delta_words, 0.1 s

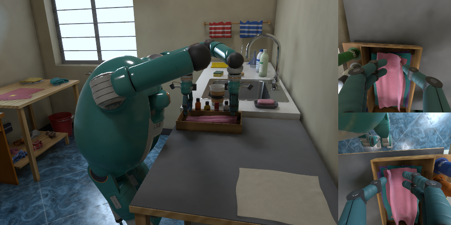R 70 440 1214, -1 100 1, 25 -1 97, 33, tips 0 -26 146, 12 25 147, -12 24 147. L 284 435 1173, 1 100 0, -25 1 -97, 33, tips 0 26 146, 12 -24 147, -12 -24 147. Base. Camera 524, -1 35 94, 100 4 0

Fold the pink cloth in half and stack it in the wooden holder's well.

R left 1 up 18 near 5 tipaway 0 open 10t500495500i500505500m500505500 L up 18 near 4 tipaway 0 open 10t500505500i500494500m500494500 B500500500
